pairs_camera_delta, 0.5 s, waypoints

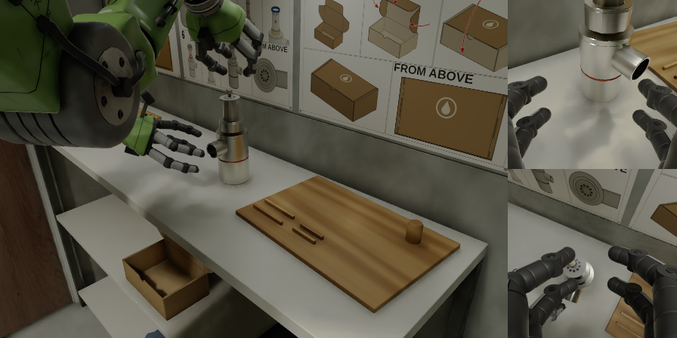R -32 -198 756, 27 36 89, 93 13 -33, 32, tips 18 -24 147, 18 24 146, -18 24 147, -18 -24 147. L -127 -41 878, 91 28 32, 17 44 -88, 89, tips 18 53 146, 18 -53 147, -18 -53 146, -18 53 147. Base. Camera 426, -3 -89 -45

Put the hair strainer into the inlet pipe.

R: position x=+83 y=-9 z=-39 rotation rx=-0.4 ry=+0.2 rz=-0.3 grip=+10 thumb thumb_x=+0 thumb_y=-5 thumb_z=+0 index index_x=+0 index_y=+5 index_z=+0 middle middle_x=+0 middle_y=+5 middle_z=+0 ring ring_x=+0 ring_y=-5 ring_z=+0 | L: position x=-27 y=-27 z=-2 rotation rx=-1.3 ry=-3.0 rz=+5.8 grip=+1 thumb thumb_x=+0 thumb_y=+0 thumb_z=+0 index index_x=+0 index_y=-1 index_z=+0 middle middle_x=+0 middle_y=-1 middle_z=+0 ring ring_x=+0 ring_y=+1 ring_z=+0 | base forward=+0 left=+0 turn_left=+0.0
